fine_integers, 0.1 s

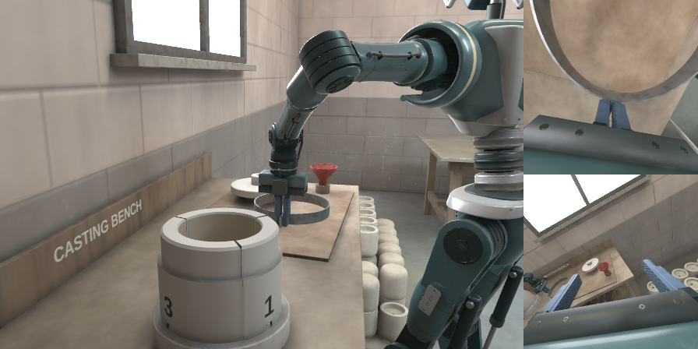R 279 -388 385, 82 52 -22, 48 -85 -20, 110. L 277 434 86, 0 0 -100, -81 -59 -1, 6. Base. Camera -453 1074 434, 76 -60 -23, -62 -79 1
27900,-38829,38488,-21085,-3763,-15846,11000,27695,43386,8592,-27948,14225,-13,585,0,0,0

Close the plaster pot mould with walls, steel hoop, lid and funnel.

27836,-38851,38488,-21079,-3763,-15854,11000,25331,46042,11092,-28481,13266,-111,0,-12,4,-1
